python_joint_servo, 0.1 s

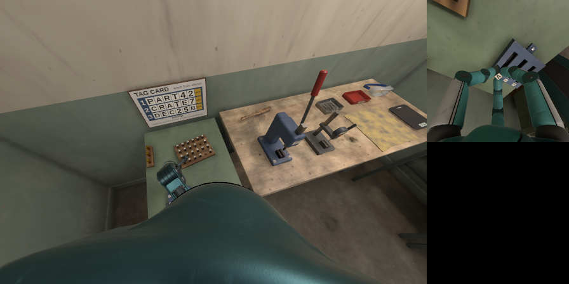R joints -48 -4 123 -9 -83 -161, 295 228 114, -8 2 -100, -88 -48 6, 11, tips 0 -14 151, 12 7 152, -12 7 152. Torso joints 813. Base. Camera 99 9 844, 54 7 -84, 12 -99 0
arm.servo_j([-0.835, -0.077, 2.146, -0.156, -1.445, -2.814])
arm.gripper.move(0.011)
arm.move_thumb(0.000, -0.014, 0.151)
arm.move_index(0.012, 0.007, 0.152)
arm.move_middle(-0.012, 0.007, 0.152)
torso.move(0.813)
base.move(0.000, 0.000, 0.000)

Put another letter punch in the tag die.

arm.servo_j([-0.918, -0.129, 2.170, -0.133, -1.398, -2.912])
arm.gripper.move(0.000)
arm.move_thumb(0.000, -0.009, 0.150)
arm.move_index(0.007, 0.004, 0.150)
arm.move_middle(-0.005, 0.003, 0.148)
